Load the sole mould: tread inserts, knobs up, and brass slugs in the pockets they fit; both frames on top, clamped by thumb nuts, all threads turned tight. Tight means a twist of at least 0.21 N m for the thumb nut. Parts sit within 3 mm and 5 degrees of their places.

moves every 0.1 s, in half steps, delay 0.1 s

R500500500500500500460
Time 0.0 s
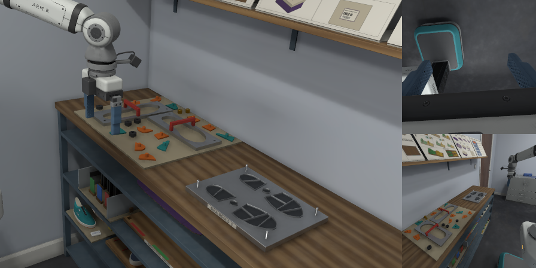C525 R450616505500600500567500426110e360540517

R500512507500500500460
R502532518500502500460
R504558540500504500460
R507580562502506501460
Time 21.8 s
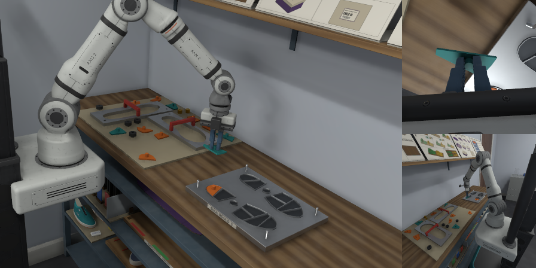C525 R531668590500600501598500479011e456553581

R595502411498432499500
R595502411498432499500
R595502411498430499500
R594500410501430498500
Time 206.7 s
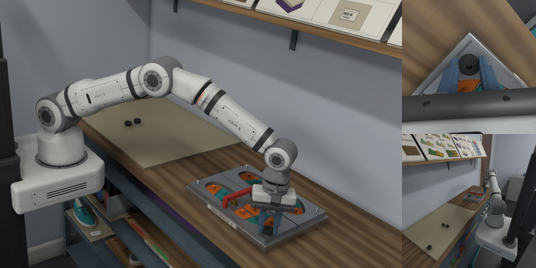C525 R563682499500600500401500517027e483592536

R501498503502618501500
R501498503500618500500
R502498501500618500500
R502498501502620501500
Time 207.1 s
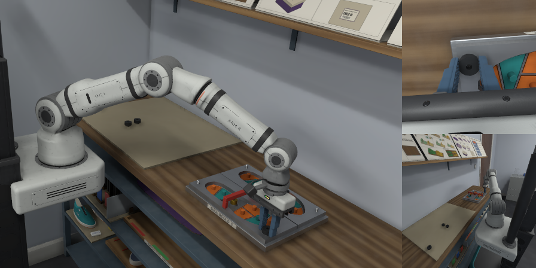C525 R563683499500600500445500584027e483592536

R502498501502612501500
R502498501500574500500
R500498500500534500500
hold
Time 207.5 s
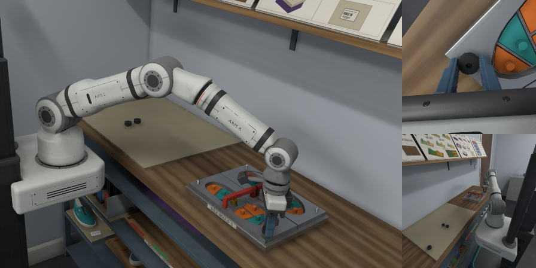C525 R563682499500600500505500600029e484592536

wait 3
R499496502
hold
hold
R499496502500502500510
R499496502500502500509
hold
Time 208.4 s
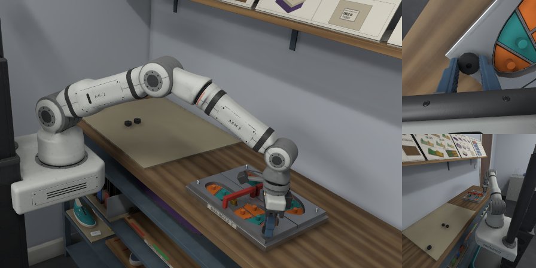C525 R563682499500600500506500600028e483592536

hold
hold
hold
hold
hold
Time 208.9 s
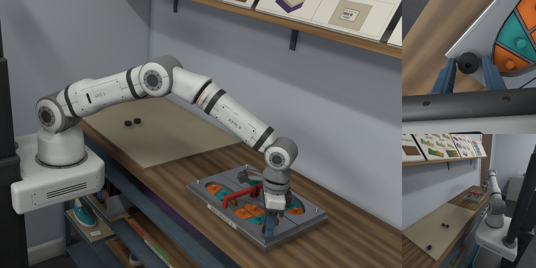C525 R563682499500600500507500600037e483592536

hold
hold
R500502500
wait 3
R499476502
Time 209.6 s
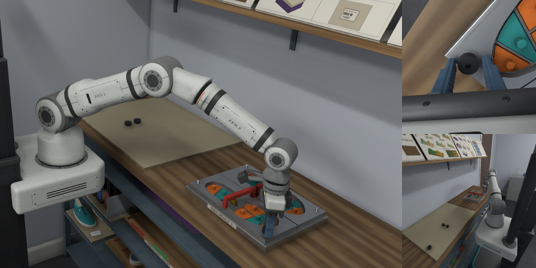C525 R563682499500600500507500600037e484592536

R495452508500496500506
R478438536500484500500
R461444567500468500500
R446458598500448500500
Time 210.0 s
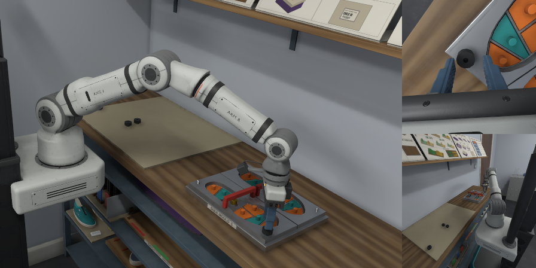C525 R561675502500600500502500600043e481586538

R438472612500432500500
R432488618500422500500
R432494618500420500500
R432498618501420503500
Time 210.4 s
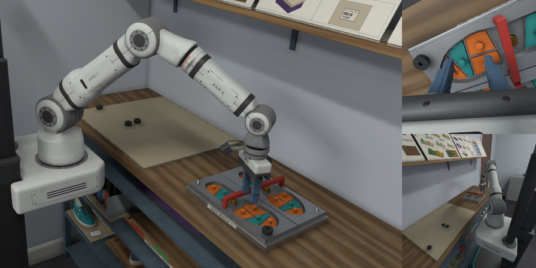C525 R549669523501600500460501592043e470568550

R433498619501420503500
R433500619502422501500
R433500619502422501500
R432500618502422501500
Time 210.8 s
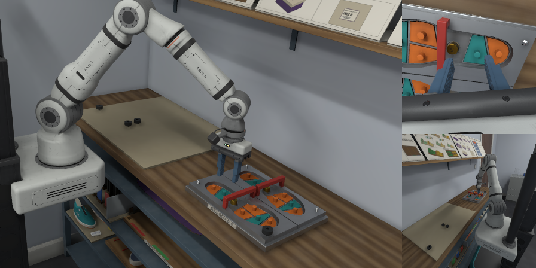C525 R535669546500600500417500556043e460556562

R433500619500420500500
R433498619500420500500
R433498619502420501500
R433500619502422501500
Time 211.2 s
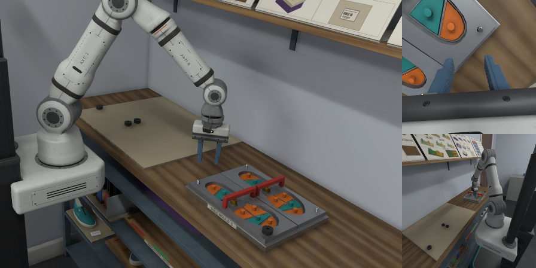C525 R521669570501600499400501504043e450549573

R433500619502422501500
R433498619502422501500
R433498619502420501500
R433500619502420501500
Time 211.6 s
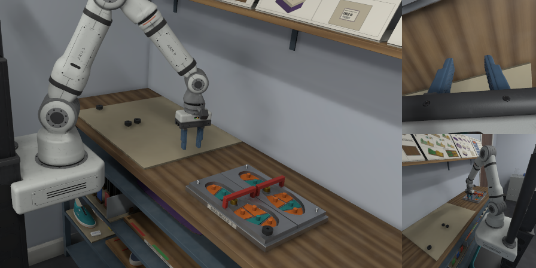C525 R507668593501600499413500451043e440545581

R433500619502422501500
R435500620502422501500
R435500620502422501500
R435500620502420501500
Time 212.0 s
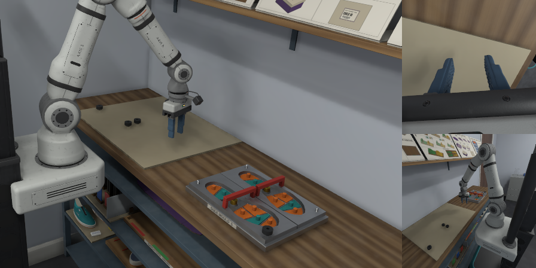C525 R492668617501600500452500412043e433543589

R435500620502420501500
R434498621502422501500
R434500621502422501500
R434500621502422501500
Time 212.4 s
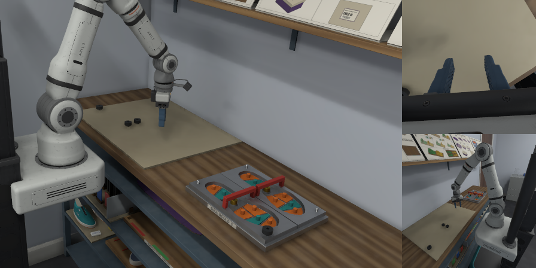C525 R478668640501600500506500400043e429544597

R434502621502420501500
R434506621501420503500
R435514620502422501500
R439532613502424501500
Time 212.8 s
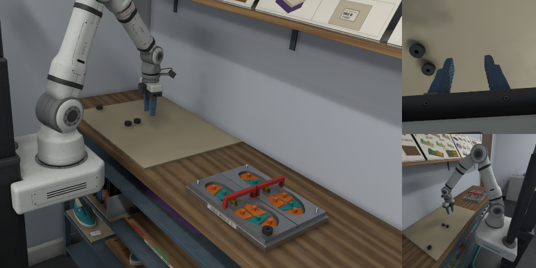C525 R464669664500600500558500418043e426546608

R448546599502430501500
R464554569500452500500
R483552539502474501500
R494532513
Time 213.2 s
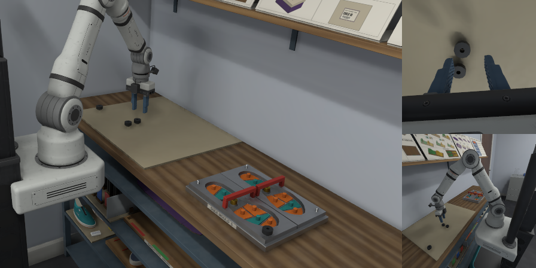C525 R453677683501600500588499453043e426553623

R500512504502498501500
hold
hold
R502500501
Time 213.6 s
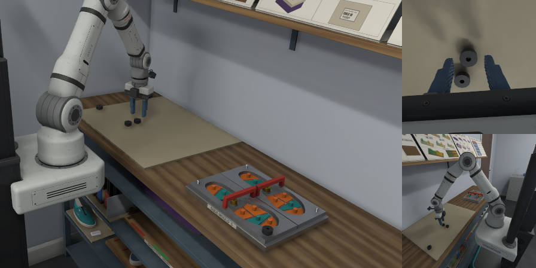C525 R452681685500600500590500457043e427555626

hold
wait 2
R502500501
hold
hold
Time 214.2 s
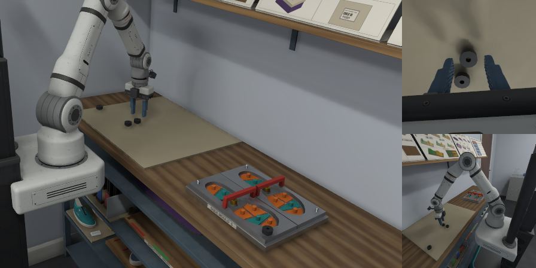C525 R452681685500600500590500457043e427555626

hold
R498508496500492500500
R494518494500484500500
R494526494500482500500
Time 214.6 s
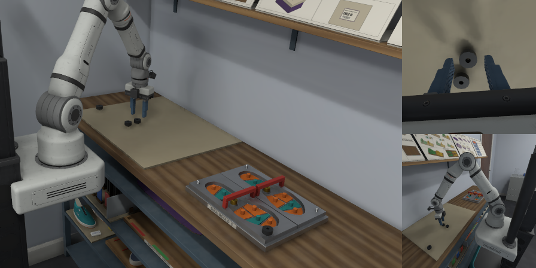C525 R452682684500600500592500460043e427555626

R495526497500486500500
R498526496500492500500
R498522499
R498514499
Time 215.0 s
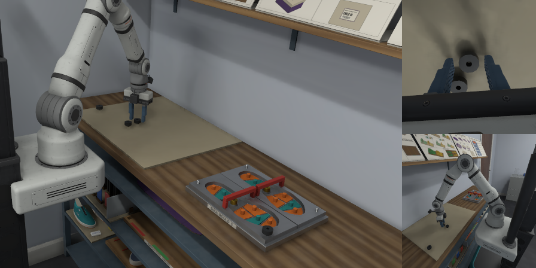C525 R452688684500600500595500468043e428557629

hold
hold
R500498500500500500460
R500500500500500500460
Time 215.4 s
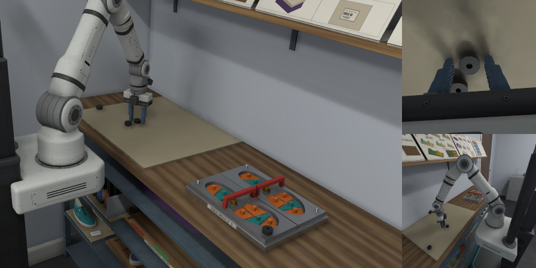C525 R451689684500600500595500468043e429558630

R500500500500500500460
hold
hold
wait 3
R500476500
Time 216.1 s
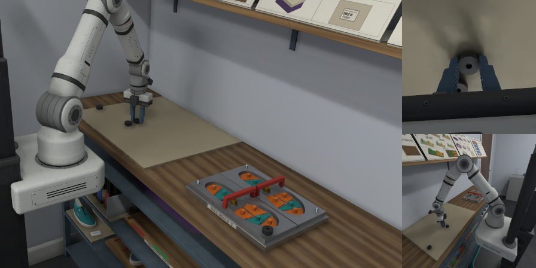C525 R451689684500600500595500468028e429558630

R505452496
R519424484
R537416467
R563424447
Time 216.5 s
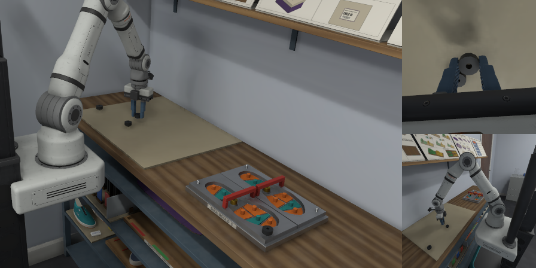C525 R453681683500600500595500468028e427554624

R581444430
R594468422
R597482416
R598494415498502499500
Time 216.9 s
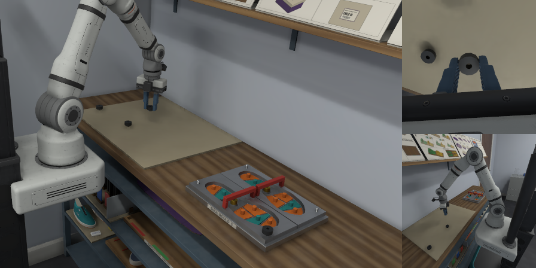C525 R468668670499600501595501467028e429548612

R599498416
R601500417
R601502417
R599502416
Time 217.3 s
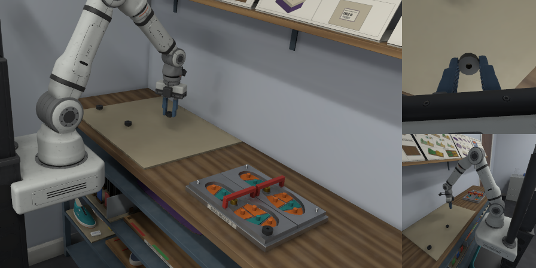C525 R488667654499600500594501467028e437548605

R599502416499502497500
R599500416
R600502414
R600500414
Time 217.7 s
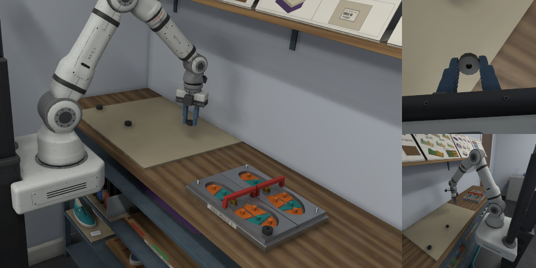C525 R508667637500600500594500466028e446551599

R599502416
R599500416500502500500
R599502416
R599504416
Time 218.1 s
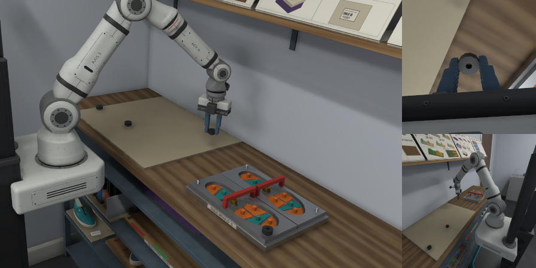C525 R529667620500600501594501465028e457555594

R598506418
R595508420
R589514426498502499500
R568520443
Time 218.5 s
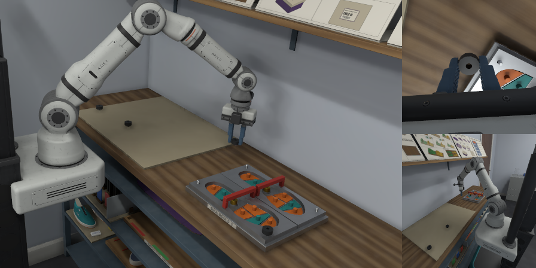C525 R549668604499600501594501465028e470564587

R544524464
R519516484
hold
R500500500
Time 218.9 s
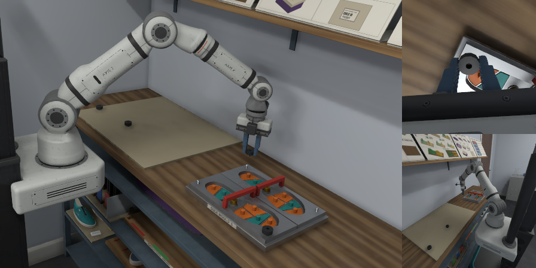C525 R559672595499600500593501464028e478571584

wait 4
R497500501
hold
hold
hold
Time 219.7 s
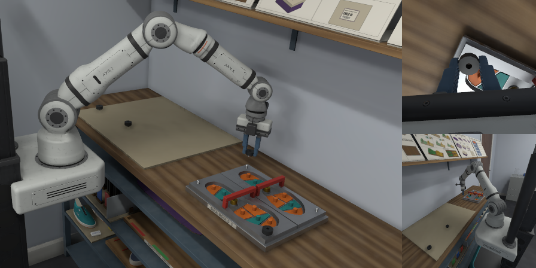C525 R559673595500600500593500464028e478571584

R496508491
R492518483
R491524480
R493522484
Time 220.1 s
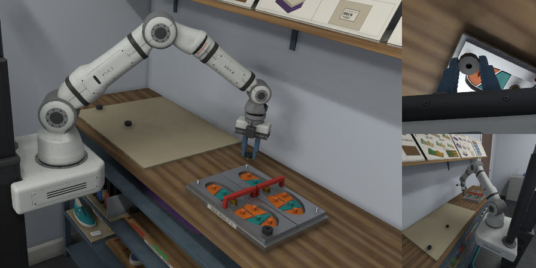C525 R558675593500600500593500464028e478571583

R495520490
R498518496
R500514500
R500514500
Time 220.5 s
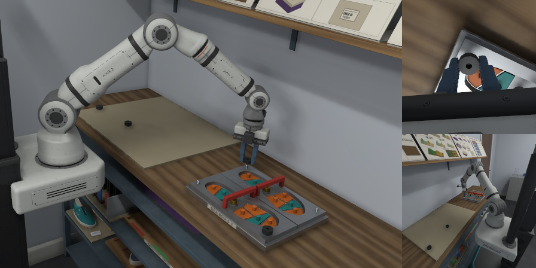C525 R557679592500600500593500464028e479572582

R500514500
R500514500
R500508500
hold
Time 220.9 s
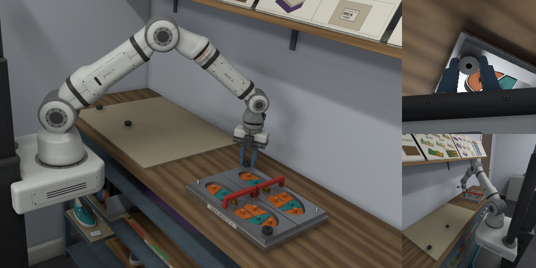C525 R558682592500600500593500464028e480573582

hold
R500502500500548500500
R500502500500598500500
R500502500500626500500
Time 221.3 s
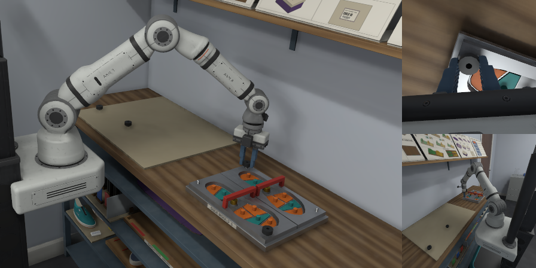C525 R557682592500600500584500446028e480573582

R501502498500628500500
R501502498500628500500
R501502498500626500500
R501502498499626502500
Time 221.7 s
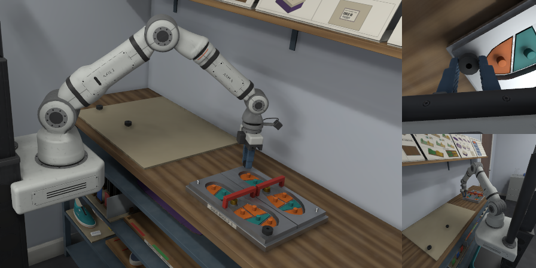C525 R557682592500600501512501401028e480573582

R501502498499628502500
R499502497500628500500
R499502497500628500500
R499502497499628502500
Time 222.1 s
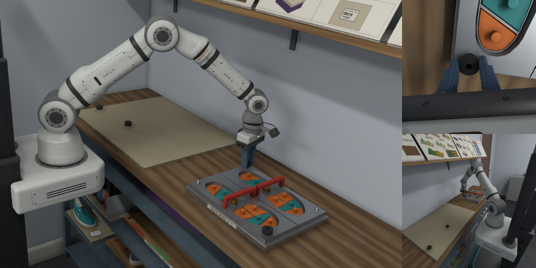C525 R558682592500600501431501428027e480573582

R499502497499628502500
R499502497499628502500
R499502497499628502500
R499502497499626502500
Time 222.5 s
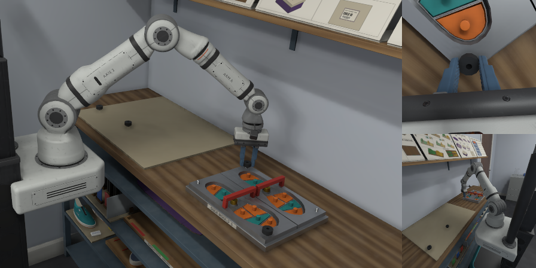C525 R558682592501600500400501508027e480573583

R499502497499626502500
R499502497500628500500
R499502497500620500500
R499500497502578501500
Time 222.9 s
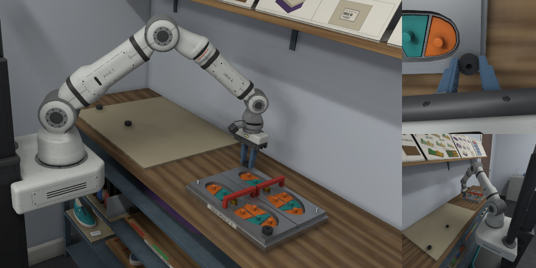C525 R558682592501600500443500582027e480573583

R499500497502534501500
hold
hold
R499500497500500500510
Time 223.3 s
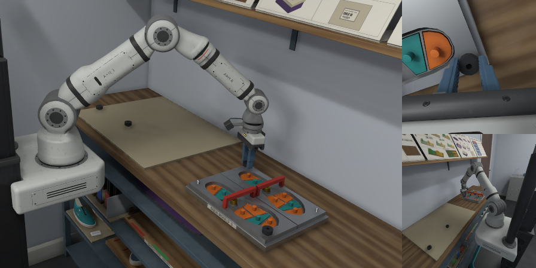C525 R558682592500600500464500593027e480573583

hold
hold
hold
R499500502500492500500
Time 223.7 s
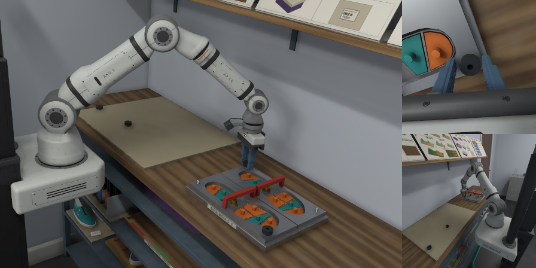C525 R558682592500600500464500593037e480573582

R500500500500450500500
R500500500500404500500
R500500500500378500500
R500500500500374500500
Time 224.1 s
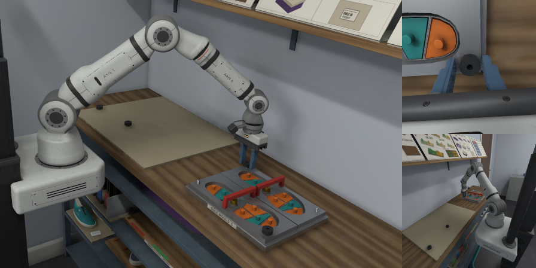C525 R558682592500600500428500570037e480573582

R500500500500374500500
R500500500500374500500
R500500500500374500500
R500500500500374500500
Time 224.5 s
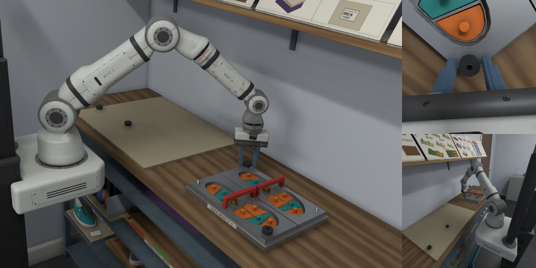C525 R558682592500600500401500489037e480573583

R498498499500372500500
R498498499500372500500
R500500500500374500500
R500500500500374500500
